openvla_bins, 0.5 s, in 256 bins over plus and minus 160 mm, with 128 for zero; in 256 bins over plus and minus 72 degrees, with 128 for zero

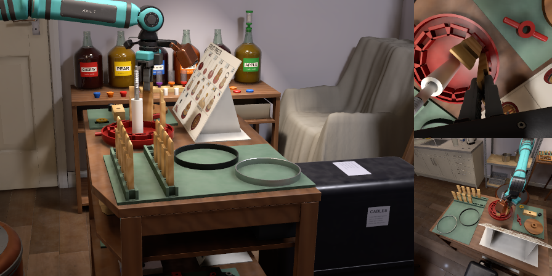R -198 -172 1991, -5 96 26, 29 -23 93, 7. Camera 594, 1 -95 -30

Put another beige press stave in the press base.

125 137 128 131 129 125 0
